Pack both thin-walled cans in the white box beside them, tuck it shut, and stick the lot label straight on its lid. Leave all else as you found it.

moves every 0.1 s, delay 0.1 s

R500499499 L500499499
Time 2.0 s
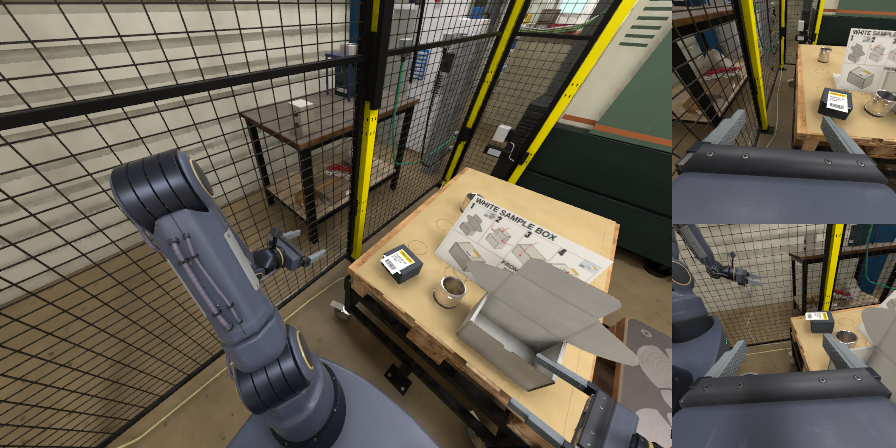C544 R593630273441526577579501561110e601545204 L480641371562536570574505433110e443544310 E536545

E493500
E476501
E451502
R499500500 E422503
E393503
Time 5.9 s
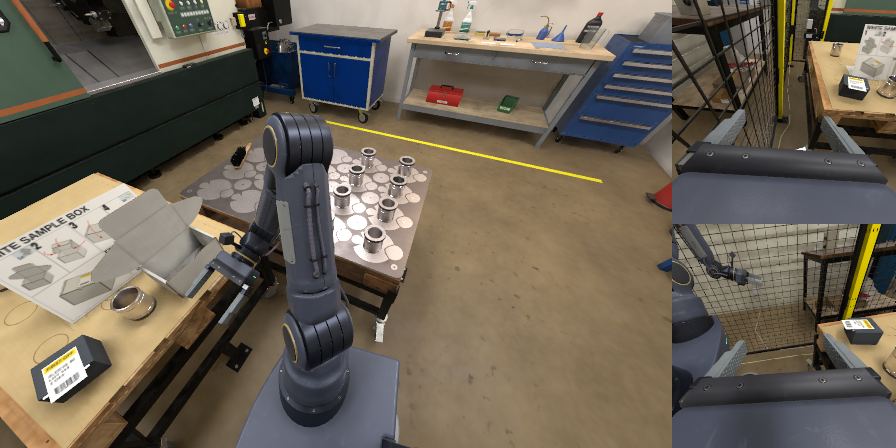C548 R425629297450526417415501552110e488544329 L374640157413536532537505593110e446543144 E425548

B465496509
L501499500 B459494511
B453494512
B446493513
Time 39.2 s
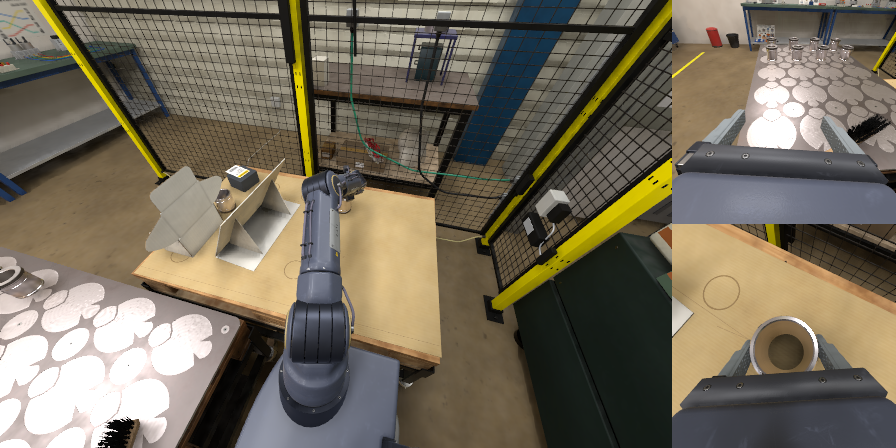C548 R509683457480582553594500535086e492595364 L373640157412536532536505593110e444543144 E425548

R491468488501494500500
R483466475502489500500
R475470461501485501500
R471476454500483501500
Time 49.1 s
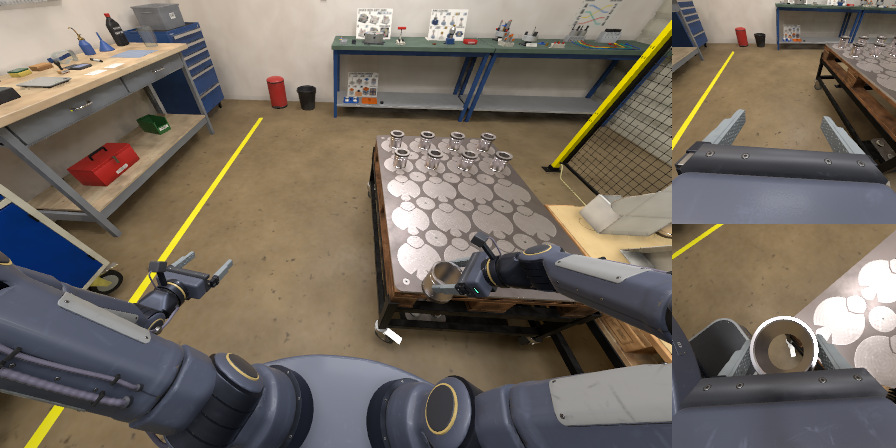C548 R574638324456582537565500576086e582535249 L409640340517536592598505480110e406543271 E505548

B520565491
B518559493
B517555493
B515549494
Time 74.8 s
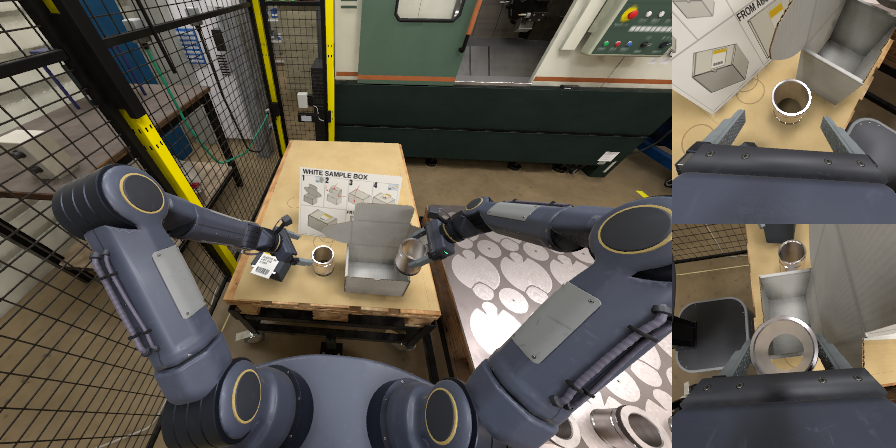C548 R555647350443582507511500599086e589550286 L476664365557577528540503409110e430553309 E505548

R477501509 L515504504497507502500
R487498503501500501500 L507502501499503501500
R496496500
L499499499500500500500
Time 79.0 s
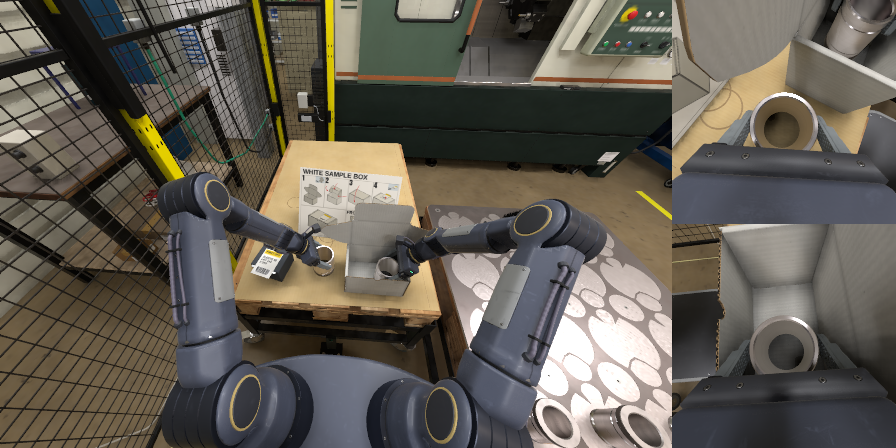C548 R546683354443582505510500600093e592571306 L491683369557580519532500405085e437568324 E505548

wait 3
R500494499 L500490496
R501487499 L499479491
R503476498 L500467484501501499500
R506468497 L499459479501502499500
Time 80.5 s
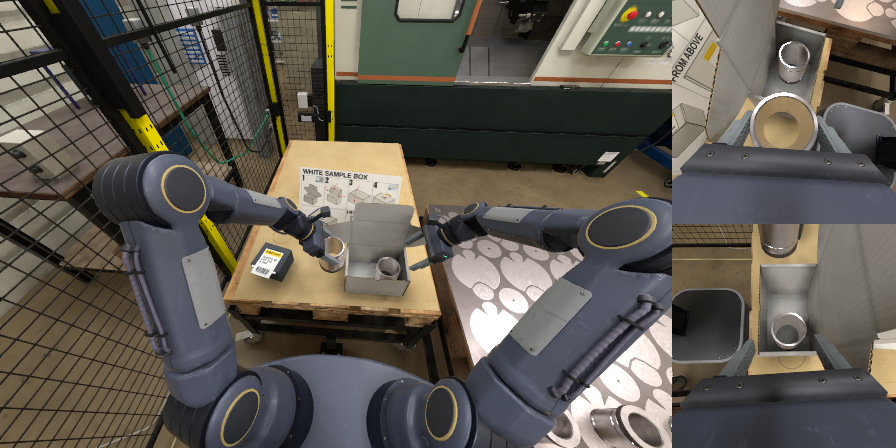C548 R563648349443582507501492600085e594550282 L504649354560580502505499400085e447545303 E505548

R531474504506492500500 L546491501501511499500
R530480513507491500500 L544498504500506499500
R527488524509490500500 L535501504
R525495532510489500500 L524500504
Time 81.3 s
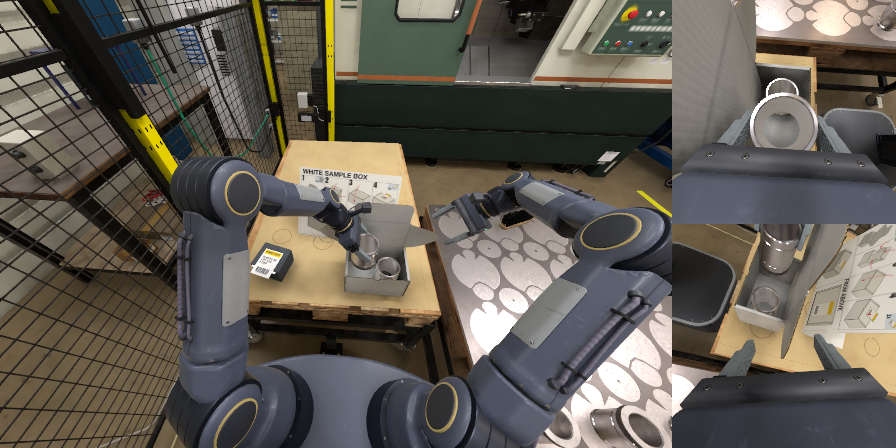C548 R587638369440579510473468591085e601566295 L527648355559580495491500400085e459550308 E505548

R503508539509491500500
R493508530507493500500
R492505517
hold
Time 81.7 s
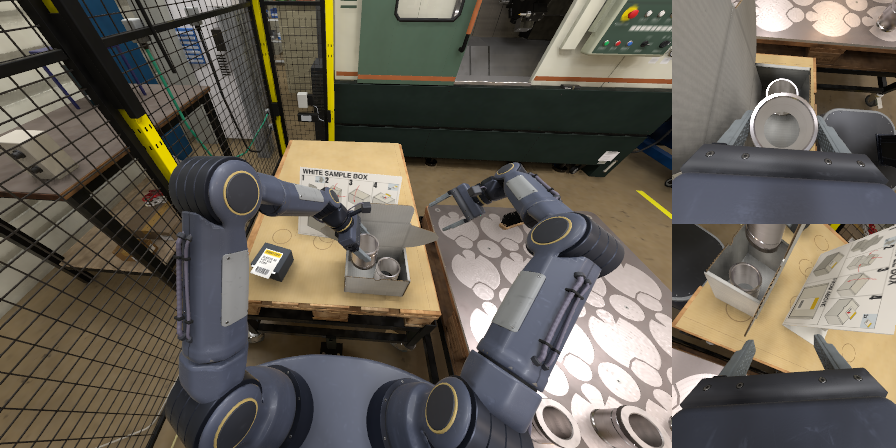C548 R588642384438578510462459583085e599579305 L527648355560580494491500400085e459550308 E505548

R499499500
hold
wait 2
L498496500
R498498498
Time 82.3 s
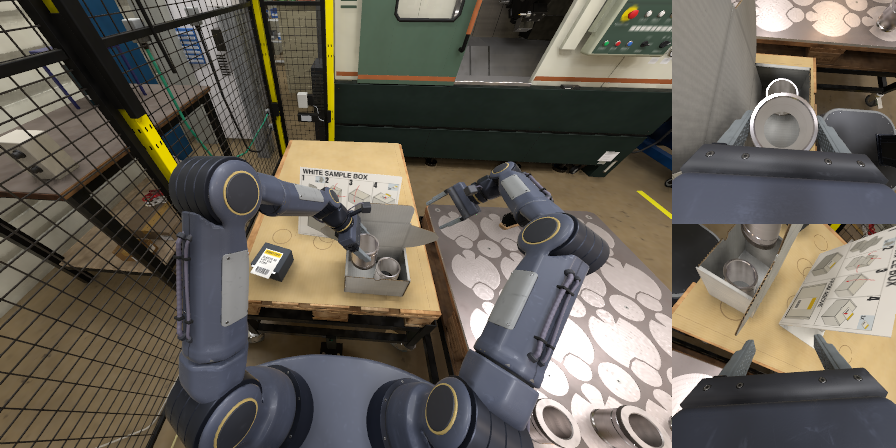C548 R587642385438578511462458583085e599579306 L527648355560580494491500400085e459550308 E505548

hold
hold
hold
L498501499
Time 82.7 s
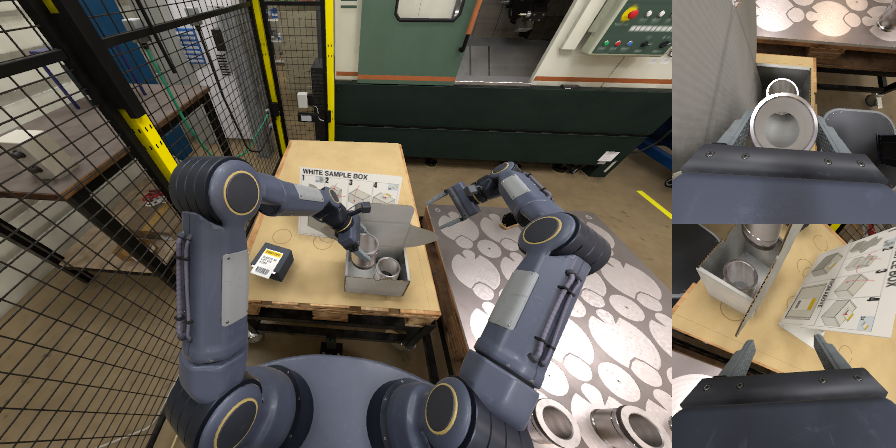C548 R587642385438578511462458583085e599578305 L527648355560580494491500400085e459550308 E505548

L499507500
L499515500
L500522501
L500528501
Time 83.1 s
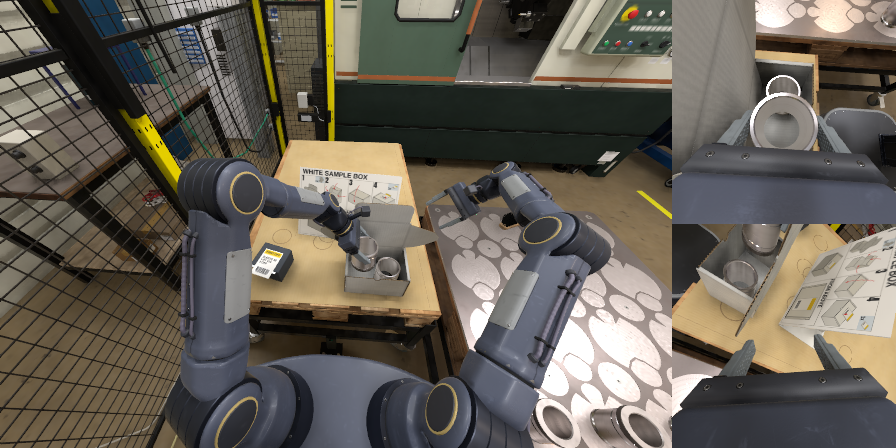C548 R587642385438578511462458583085e599578305 L528656355560580495491500400085e460554313 E505548

L499530500
L498531499
L498532499
L499530500
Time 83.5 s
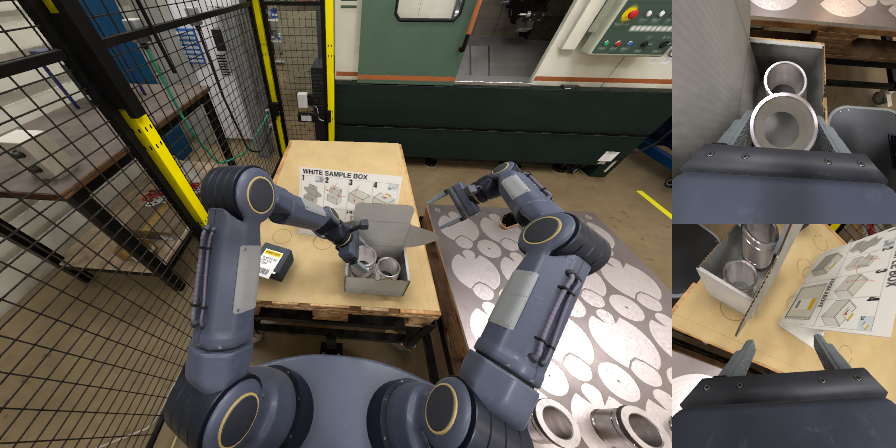C548 R587642385438578511462458583085e599578305 L528670356560580495491500400085e461562320 E505548

L499527499
L498519498
L498513499
L498506499
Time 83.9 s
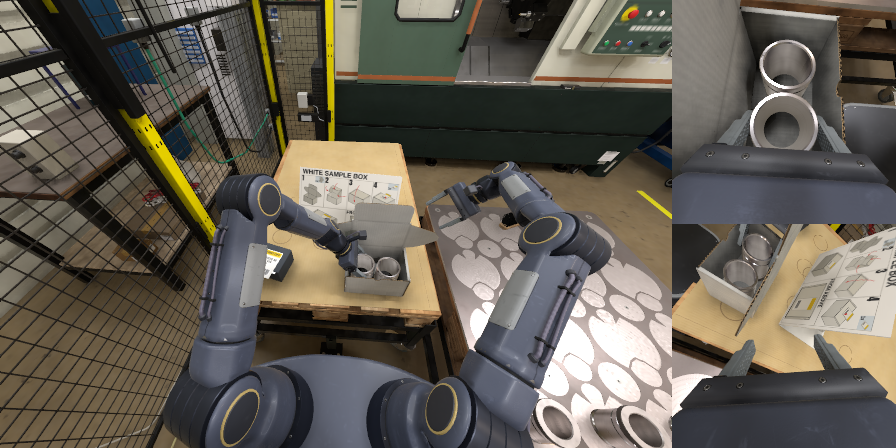C548 R587642385438578511462458583085e599578305 L528681356560580494491500400085e461570325 E505548

L499505500500500500510
L499502499500500500508
hold
hold
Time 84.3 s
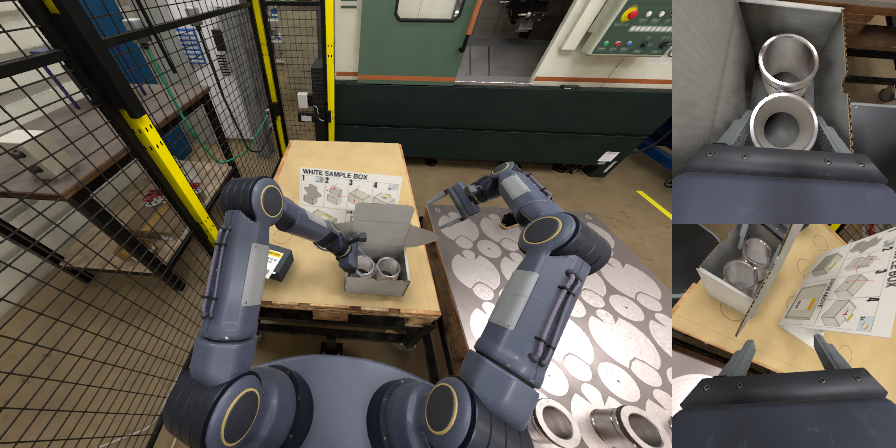C548 R587642385438578511462458583085e599578305 L528682356560580494490500400093e461571326 E505548

hold
hold
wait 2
L498494499
L497487499
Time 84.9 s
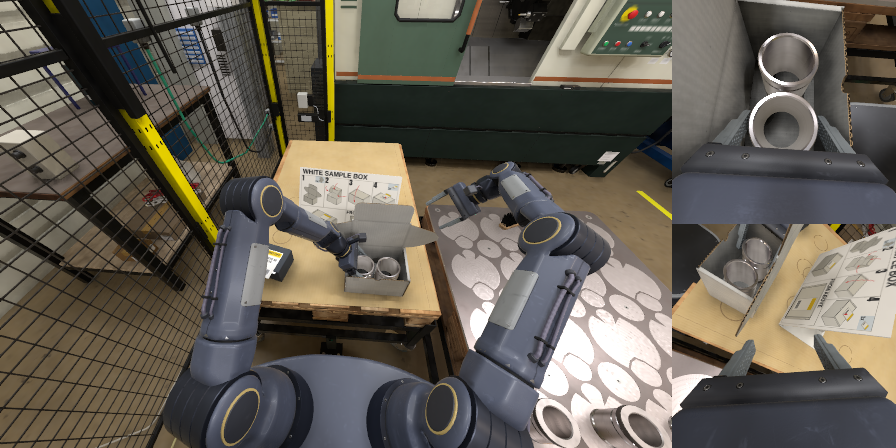C548 R587642385438578511462458583085e599578305 L528682356560580494491500400093e461571326 E505548

L496476499
L494468499
L493463498
L489462497500500500493
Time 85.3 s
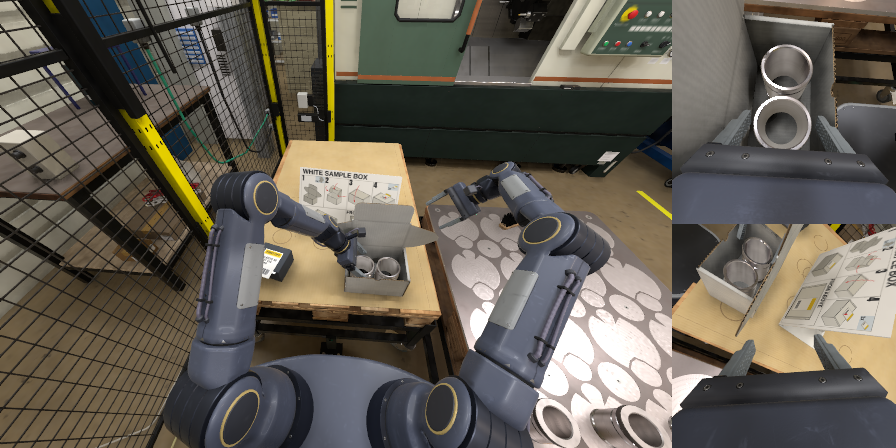C548 R587642385438578511462458583085e599578305 L526672356560580495491500400093e459562320 E505548

L479462497502502499500
L468465496503504499500
L461466496504505499500
L460467495504505500500
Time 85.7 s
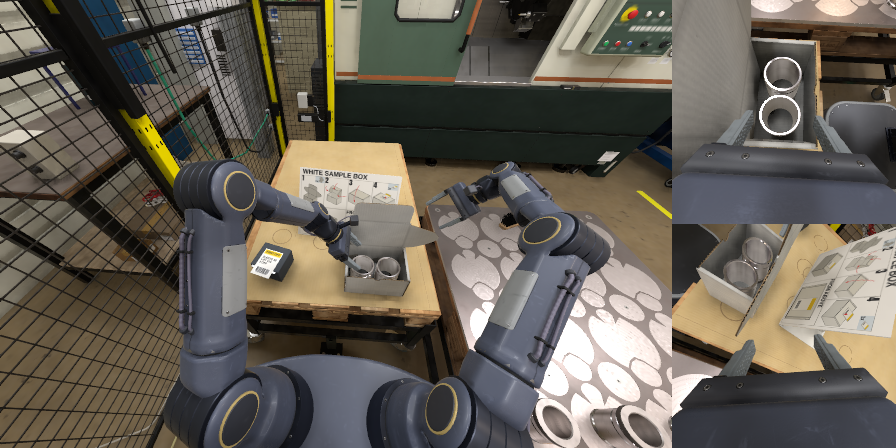C548 R587642385438578511462458583085e599578306 L516657355560580495488504401086e450551311 E505548

L460468497505506500500
L461470501505507499500
L465475509506507499500
L471482518507508499500
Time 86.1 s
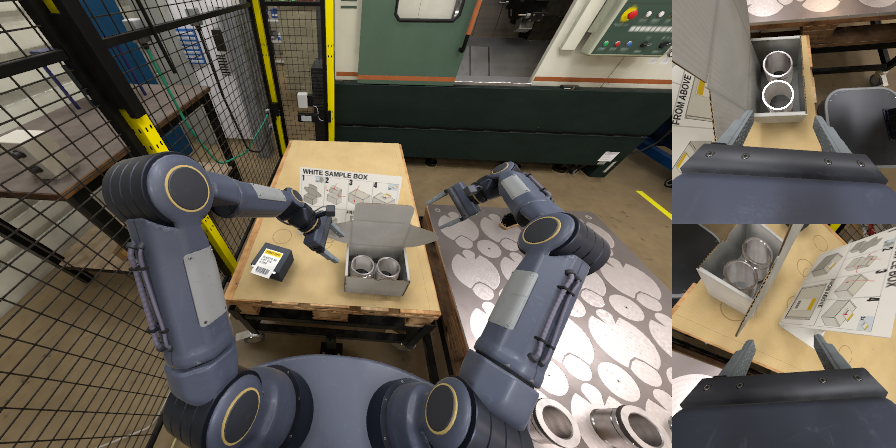C548 R587642385438578511462458583085e600578306 L500644355561579496479511403086e440545302 E505548

L477488528509510499500
L481493537510511499500
L485497544510511499500
L488500549511512499500
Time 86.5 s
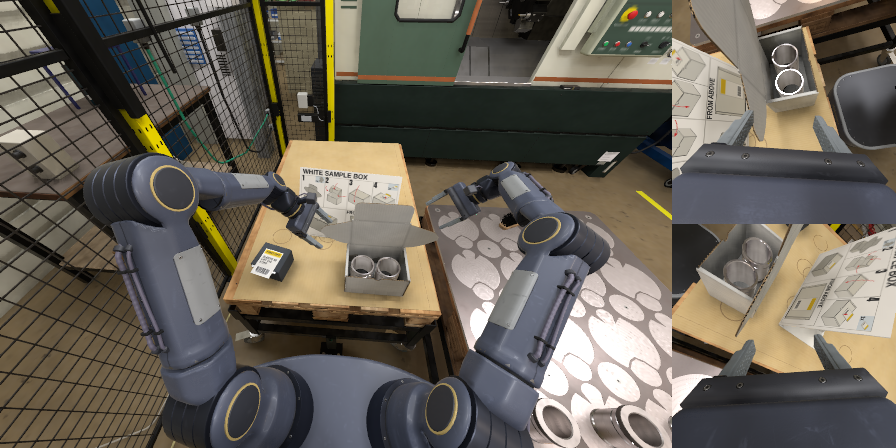C548 R587642385438578511462458583085e599578306 L491640368561579497466524409086e438550308 E505548

L493502549511512498500
L499503546511512498500
L507504538510509499500
L513503528508507499500
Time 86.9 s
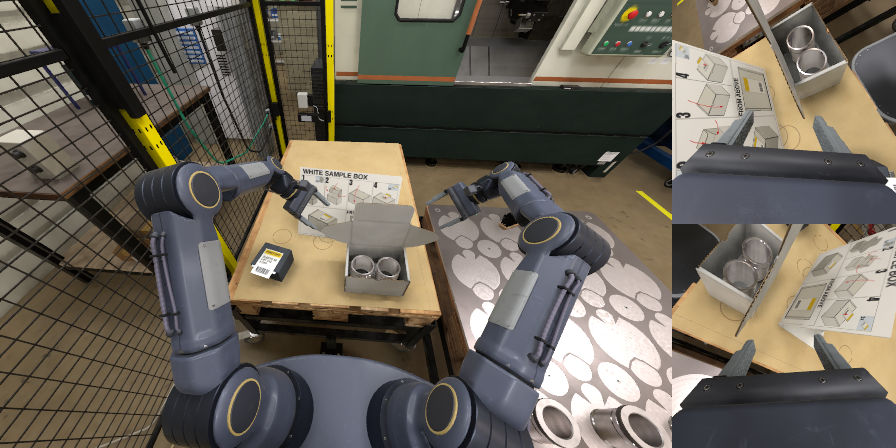C548 R587642385438578511462458583085e600578305 L489641388563578498451538421086e440562320 E505548

L510501516505504499500
L503500505
hold
L500499499500500500500
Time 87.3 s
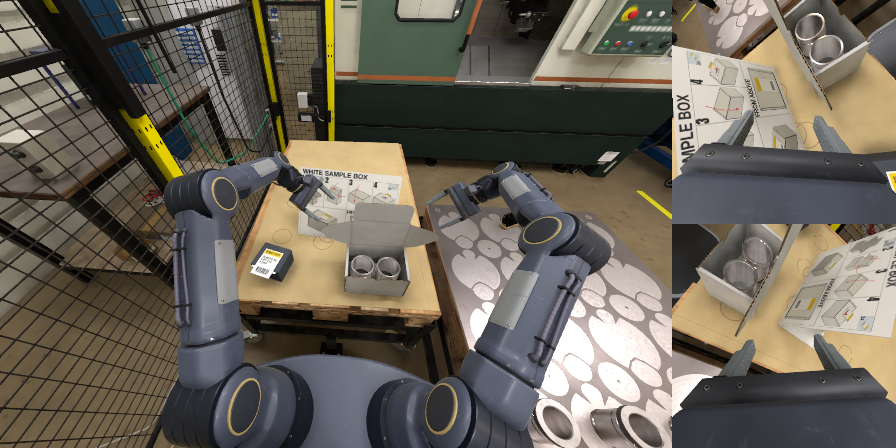C548 R587642385438578511462458583085e600578305 L492642394563577500448542426086e441566322 E505548

hold
hold
hold
hold
R497503499 L502504498
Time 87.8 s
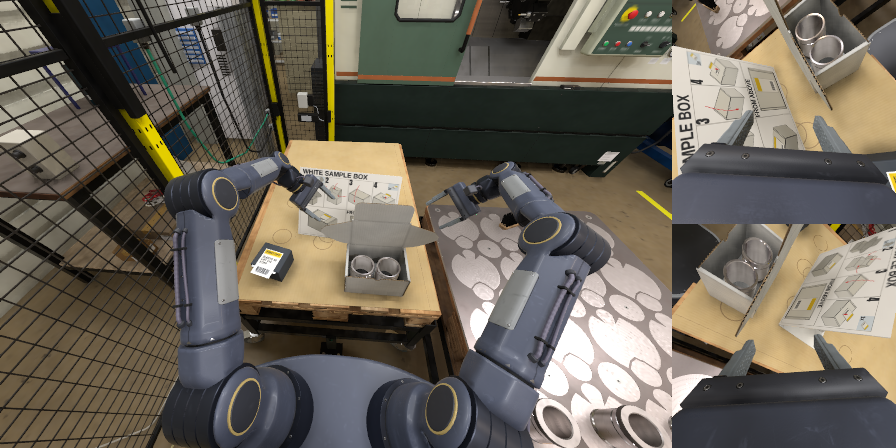C548 R587642385438578511462458583085e600578305 L492642394563577500448542426086e442566323 E505548

R494508499 L505509497
R489516498 L511516496
R485522497 L515521494
R484523494501500500500 L516524491
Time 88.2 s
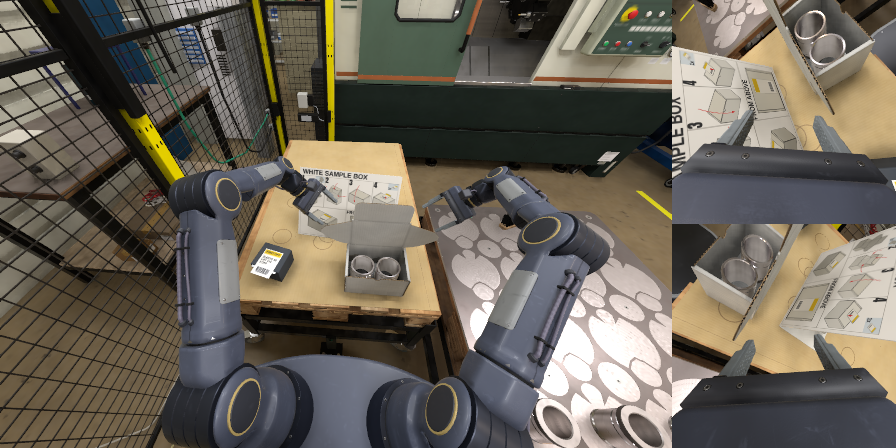C548 R583648384438578511462458583085e599579306 L496648392563577499448542426086e443568324 E505548

R486520490 L513521487
R491512482 L506512480
R494505475 L501504475
R494500471 L499500471
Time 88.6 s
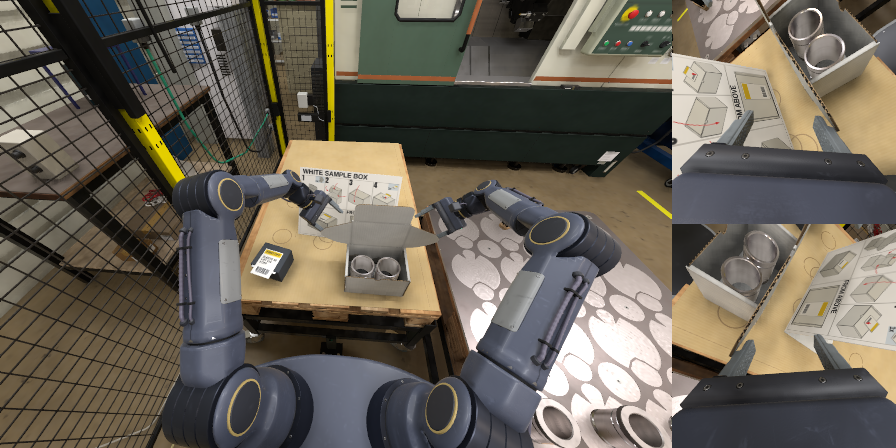C548 R579654378438578512462458582085e601574302 L500654385563577500448542426086e442566322 E505548

R491498471 L502499471
R488497473 L506498472
R484496475 L511496473
R480495478 L515494475
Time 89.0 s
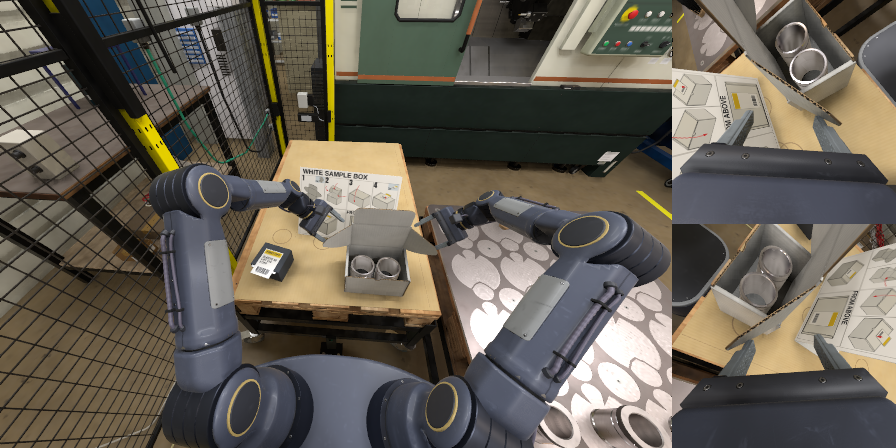C548 R574654367438578512462457582085e602566294 L502654374563577500448543426086e441559317 E505548

R478493482 L518493478
R476490486 L520491482
R475489490 L522490485
R473490493 L524490489
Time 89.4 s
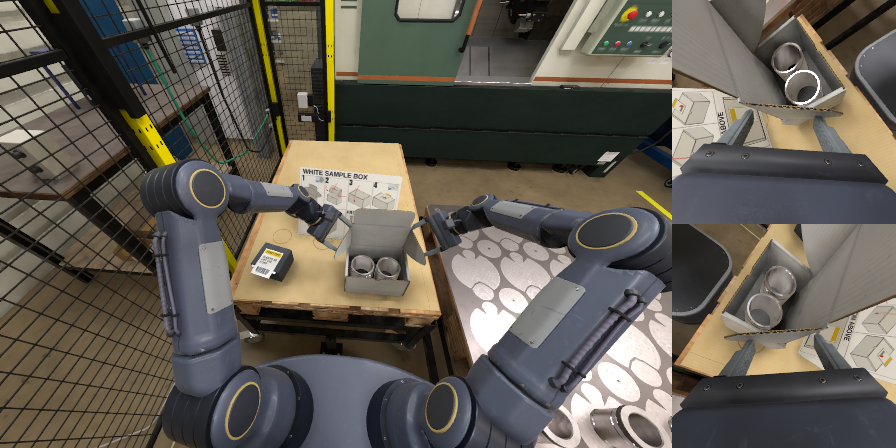C548 R565651361438578512462458582085e599560290 L511651367563578500448542426086e444555314 E505548

R473492496 L525492491
R477498495 L521497491
R482504493 L516504489
R489510489 L508511487
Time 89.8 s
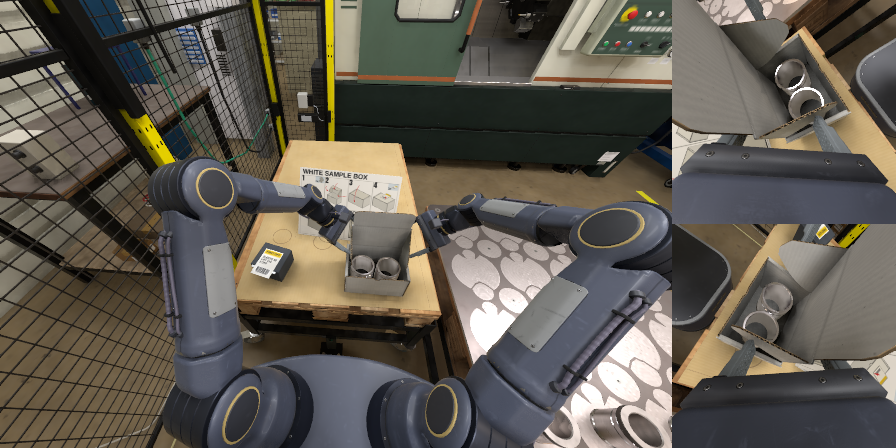C548 R556650359438578512462458582085e596557290 L519650363563578500448542426087e448554313 E505548

R494513486 L502514486
R496514487 L500514487500500500497
R498512490 L499512490
R499506495 L499506495500500500496
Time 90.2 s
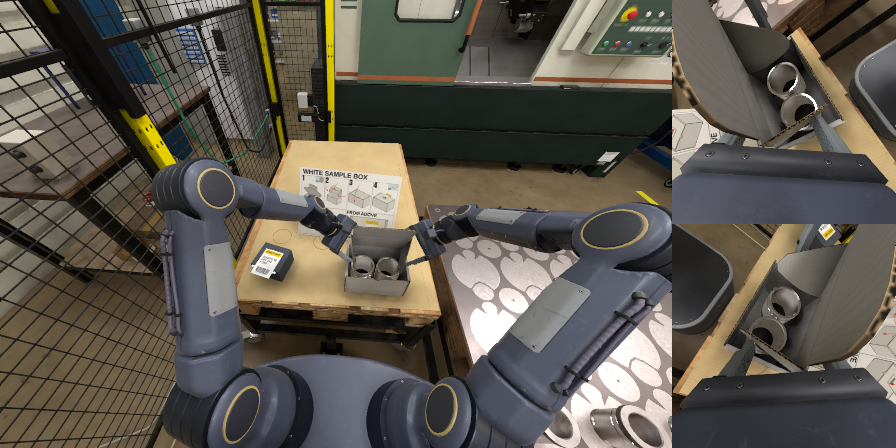C548 R554655355438578512462457582085e598558289 L520655358563577500448543426087e447555315 E505548

hold
R500500499 L499500499500500500508
hold
hold
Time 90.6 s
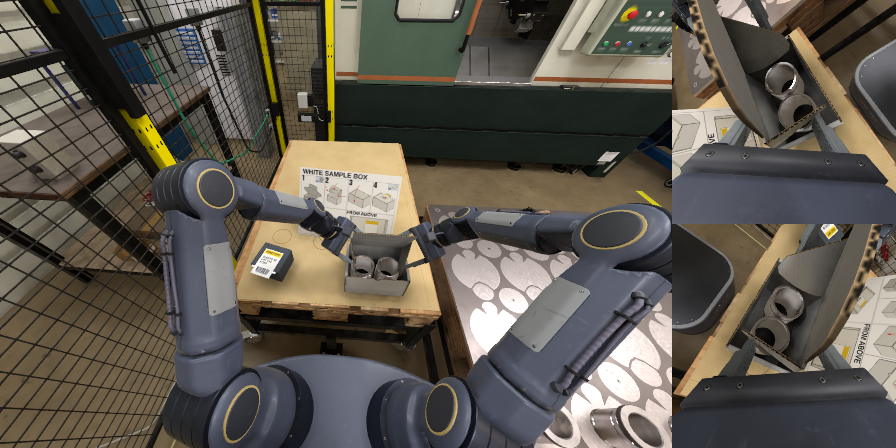C548 R554656355438578512462458582085e598558289 L520656358564577500448543426083e447555315 E505548

hold
hold
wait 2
L496497499
L493493499500500501500
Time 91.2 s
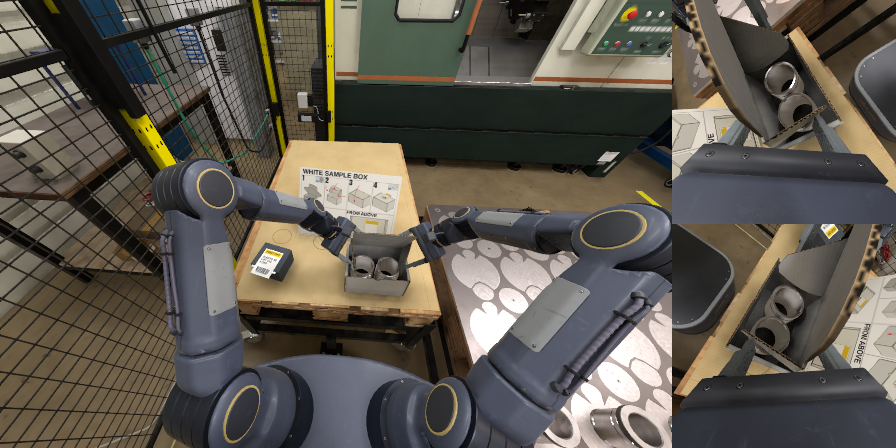C548 R554656355438578511462458582085e598558289 L520656358563577500448543426085e446555315 E505548

L490485497
L489477493
L492469488
L496463482
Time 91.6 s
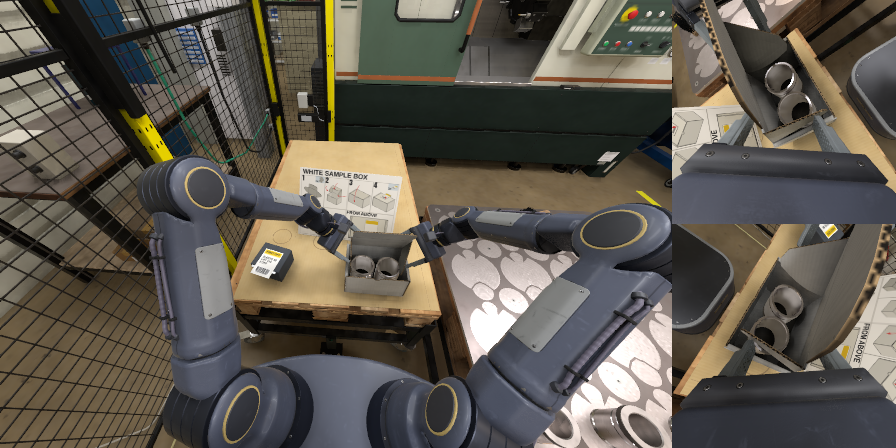C548 R555656355438578512462458582085e598558289 L516649356563578500448542426085e444549308 E505548

L498462479
L498466478
L498477478
L498488475
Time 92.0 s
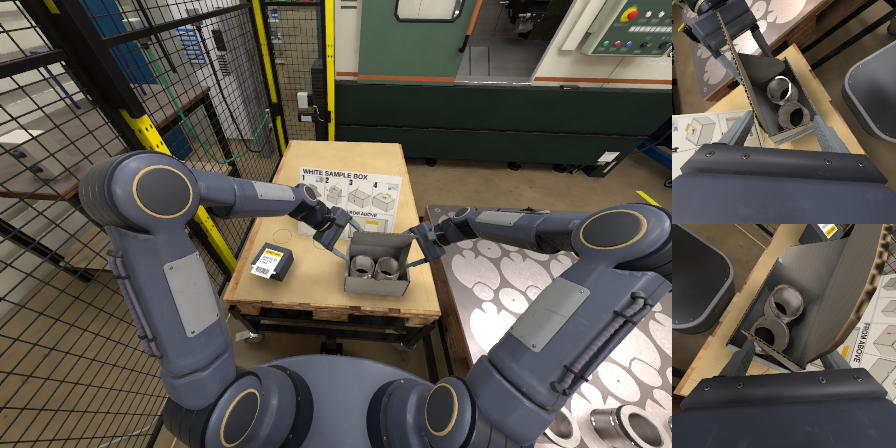C548 R554656355438578512462458582085e598558290 L515634348563578500448542426085e441541295 E505548

L497502475
L497510474
L497517475
L498519477
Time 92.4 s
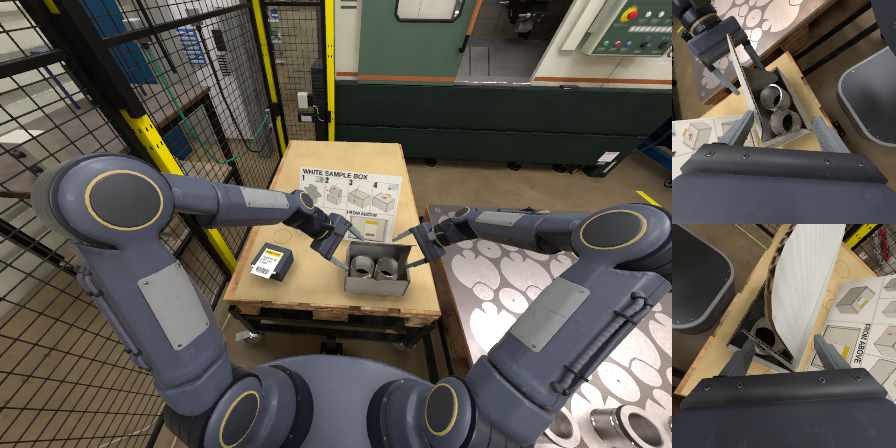C548 R554656355438578511462458582085e598558290 L514636338563578500448542426085e439539292 E505548

L498523481
L498526486
L499529493
R500500499500500500525 L499529500
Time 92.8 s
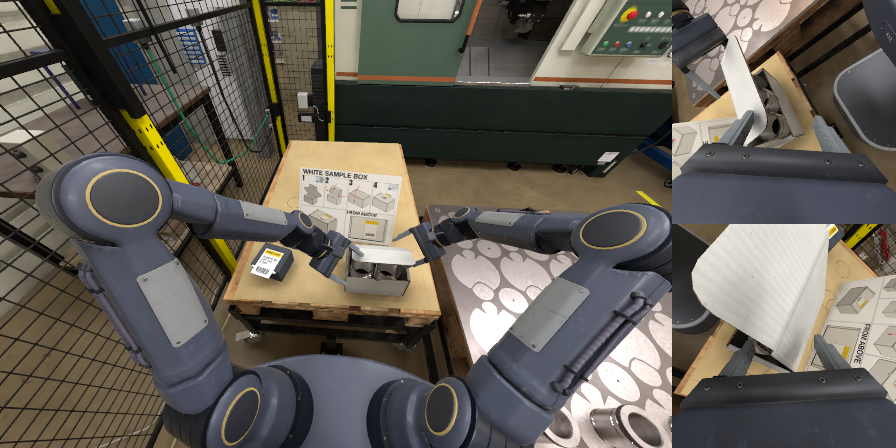C548 R554656355438578511462458582085e598558290 L514645332563578501448543426085e437542297 E505548

R504501498 L500525508
R508502497 L501520514
R509502498 L501514515
R508501499 L500510512
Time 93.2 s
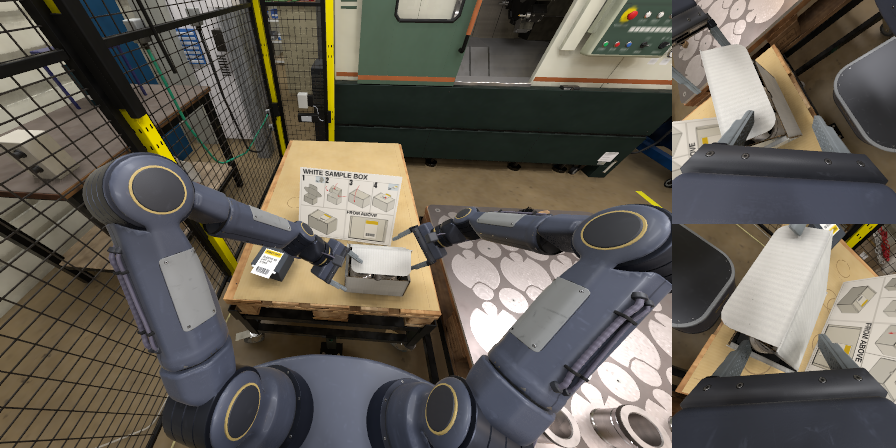C548 R557657354438578511462458582110e599558289 L514655335563577500447543426085e438548306 E505548

L500506508
R501499499
hold
hold
